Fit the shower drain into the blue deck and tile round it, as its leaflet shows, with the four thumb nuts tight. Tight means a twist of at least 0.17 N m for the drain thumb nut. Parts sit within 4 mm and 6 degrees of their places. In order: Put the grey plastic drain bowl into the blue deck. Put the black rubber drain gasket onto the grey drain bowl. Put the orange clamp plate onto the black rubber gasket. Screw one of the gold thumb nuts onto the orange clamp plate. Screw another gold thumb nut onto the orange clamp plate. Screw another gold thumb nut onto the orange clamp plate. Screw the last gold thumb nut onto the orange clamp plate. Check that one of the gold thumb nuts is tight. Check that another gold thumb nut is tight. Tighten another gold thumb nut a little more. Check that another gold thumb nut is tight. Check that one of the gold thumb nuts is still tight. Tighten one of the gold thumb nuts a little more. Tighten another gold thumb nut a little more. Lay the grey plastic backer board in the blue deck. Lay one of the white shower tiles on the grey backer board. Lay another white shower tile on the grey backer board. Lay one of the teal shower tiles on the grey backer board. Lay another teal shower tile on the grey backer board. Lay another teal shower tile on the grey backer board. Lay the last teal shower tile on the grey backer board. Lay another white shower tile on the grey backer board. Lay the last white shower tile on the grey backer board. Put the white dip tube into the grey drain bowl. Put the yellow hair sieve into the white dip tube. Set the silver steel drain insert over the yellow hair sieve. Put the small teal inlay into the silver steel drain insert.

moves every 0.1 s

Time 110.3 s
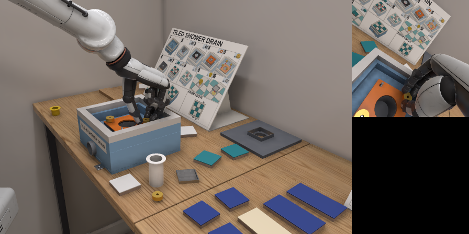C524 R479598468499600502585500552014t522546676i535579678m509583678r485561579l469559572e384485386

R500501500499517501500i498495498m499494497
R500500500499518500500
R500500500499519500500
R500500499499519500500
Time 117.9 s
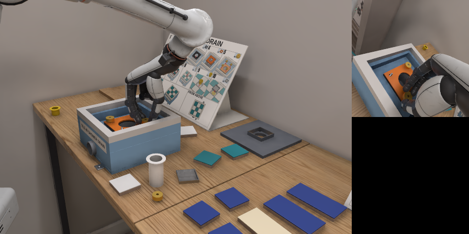C524 R479598467500600499413500549015t521548677i533584678m509585678r486557591l470556582e425502408

R498500499500525500500t501512497i499495499m500494499r500500496l501501496
R498499499500543499500m500495498r500500496
R497499499501552499500t502511497r500501496l501501497
R498500499501552499500r500501496l500501497
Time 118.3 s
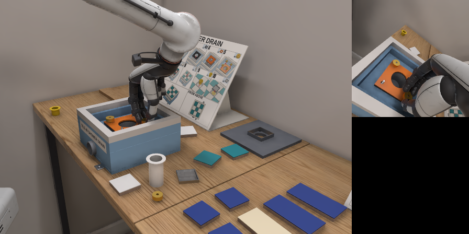C524 R479598467499600498442501581015t521549677i533584678m509585678r486557587l470557578e415495400

R498499499501550498500
R498499499501547498500r500501496l500501497
R498499500501541498500
R498499500501532498500r500501497l500501497
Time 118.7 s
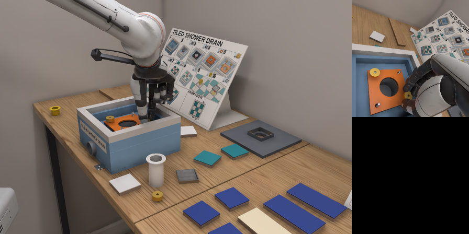C524 R479598467497600499517501599015t521549676i533584678m509585677r486558582l469559575e398488392

R498499500500525497500r500502497
R499499500500523498500
R499500500500523498500
R499500500500522499500r499502499
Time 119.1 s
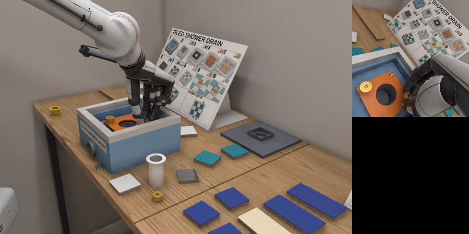C524 R479598467498600500547501588014t520549676i533584678m510585678r486560580l469559573e388486388

R500500500499519500500
R500500500499517501500
R500501500499516501500
R500501500499516501500
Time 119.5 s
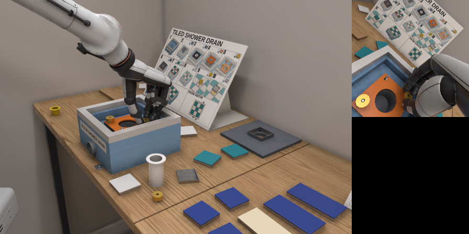C524 R478598467500600501571499570014t521550676i533584678m510586678r486561579l469559572e384485386

R500500500498516502500
R500500500498516502500
R500500501499516501500
R500500500499517501500
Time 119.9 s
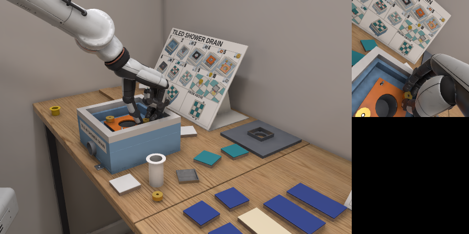C524 R478598467500600501586500552015t521549676i533584678m509586678r486561579l469559572e383485386

R500500500499518501500
R499500500499519500500
R499500500499519500500
R500499500498519500500
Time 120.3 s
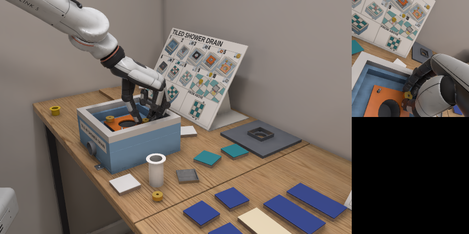C524 R478598467499600501595501530014t521550676i533585678m509586678r486561579l469559572e384485387

R500499500498523500500
R500500500499534500500
R500500500499544500500
R501500500498549500500
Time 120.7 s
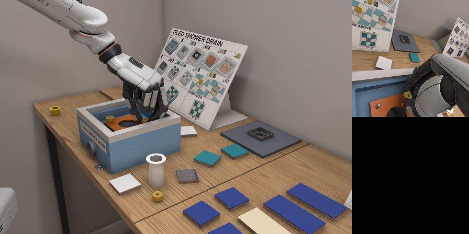C524 R478598467499600501599501487015t522550676i534585678m509586678r486561579l469559572e389487395

R501500500498551501500
R501500499498552501500
R501501498499553501500
R501501498500555502500
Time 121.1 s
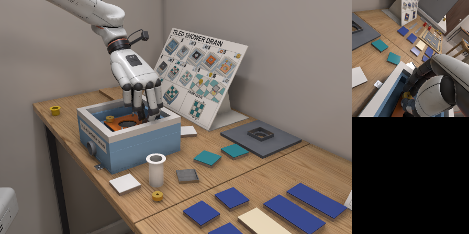C524 R479598468501600499555499416015t522549676i533584678m509585678r486561579l469559572e401494414

R501500498501556502500
R500500498500557502500
R500500498500556502500
R500501497500556501500
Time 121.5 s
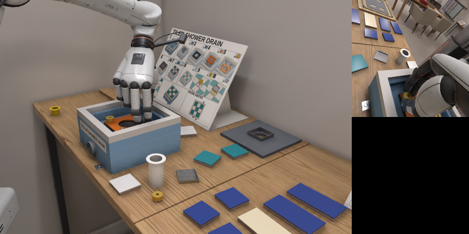C524 R479598468500600499475499403015t522549676i533584678m509585677r486561579l469559572e417506426

R499500497501557501500
R499500498501554501500
R499500498501552501500
R499499498501542501500t501507498i500497499m500498499
